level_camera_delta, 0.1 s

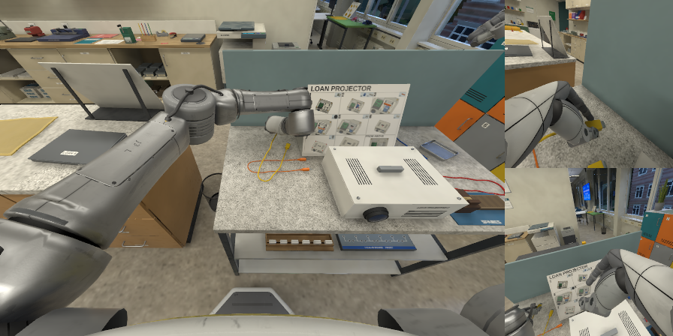R 418 67 386, -53 76 37, 57 0 82, 14, tips 15 29 134, 16 73 135, 7 47 80, -11 43 71. L 118 445 640, 28 74 61, 91 0 -41, 7, tips 15 -31 134, 17 -61 135, 7 -48 68, -11 -47 60. Base. Head 0 48. Camera 1410, 0 74 67, 100 0 0

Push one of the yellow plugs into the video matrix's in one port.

R500500500500500500499t500500500i500500500m500500500r500500500 L495428495500500500493t504466486i506531484m500500500r500500500 B500500500 E500499
